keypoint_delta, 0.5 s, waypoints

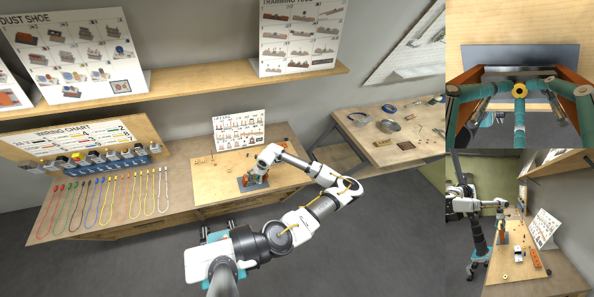R 220 989 382, -2 100 0, 95 2 -32, 18, tips 0 -16 199, 14 8 199, -13 7 199. Base. Camera 1084, 0 84 54, 100 1 0

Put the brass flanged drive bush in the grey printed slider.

R500500501496500499504500497t500498500i501501500m499501500 B500501500
